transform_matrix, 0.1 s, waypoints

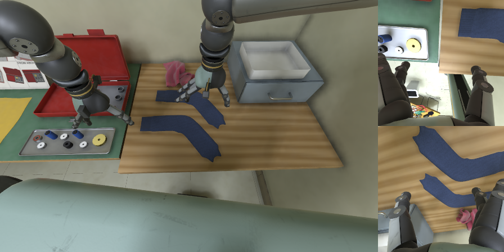R 487 -14 179, 0 0 -100, 4 100 0, 126, tips 0 -74 145, 23 103 129, 0 72 147, -23 103 129. L 373 319 154, 0 0 -100, 12 -99 0, 126, tips 0 74 145, 23 -103 129, 0 -73 147, -23 -103 129. Base. Camera 122 10 586, 53 6 -85, 11 -99 0
right matrix: -0.999 0.043 -0.002 0.487 0.043 0.999 -0.004 -0.014 0.002 -0.004 -1.000 0.179; gripper: 0.126; thumb: 0.000 -0.074 0.145; index: 0.023 0.103 0.129; middle: 0.000 0.072 0.147; ring: -0.023 0.103 0.129
left matrix: 0.992 0.124 -0.003 0.373 0.124 -0.992 -0.002 0.319 -0.004 0.001 -1.000 0.154; gripper: 0.126; thumb: 0.000 0.074 0.145; index: 0.023 -0.103 0.129; middle: 0.000 -0.073 0.147; ring: -0.023 -0.103 0.129
base: 0.000 0.000 0.000

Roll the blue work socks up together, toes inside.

right matrix: -0.977 0.215 0.005 0.499 0.215 0.977 0.008 -0.028 -0.003 0.009 -1.000 0.154; gripper: 0.100; thumb: 0.000 -0.060 0.145; index: 0.023 0.102 0.130; middle: 0.000 0.056 0.147; ring: -0.023 0.102 0.130
left matrix: 0.829 0.559 -0.008 0.415 0.559 -0.829 0.004 0.304 -0.005 -0.008 -1.000 0.154; gripper: 0.100; thumb: 0.000 0.060 0.145; middle: 0.000 -0.056 0.147
base: 0.000 -0.001 0.000
